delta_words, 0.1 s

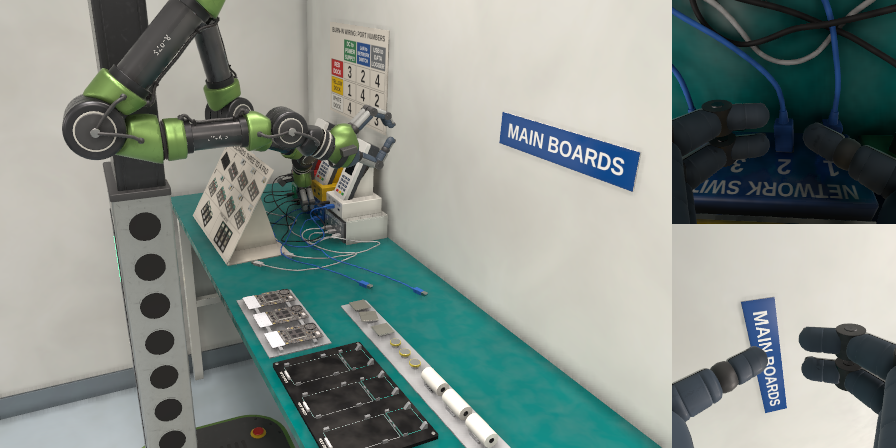R 120 295 1239, 92 -19 34, -18 -98 -7, 21, tips 0 -20 129, 12 18 131, -12 19 131. L -103 727 1914, 9 100 -1, -31 4 95, 22, tips 0 21 129, 12 -18 131, -12 -17 131. Base. Camera 1557, 0 38 93, 100 0 0

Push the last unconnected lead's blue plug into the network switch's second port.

R left 1 tipaway 0 open 1t500499500i500500500m500500500 L left 11 up 14 near 4 tipaway 0 close 1t500498500i500500500m500498500 B500500500
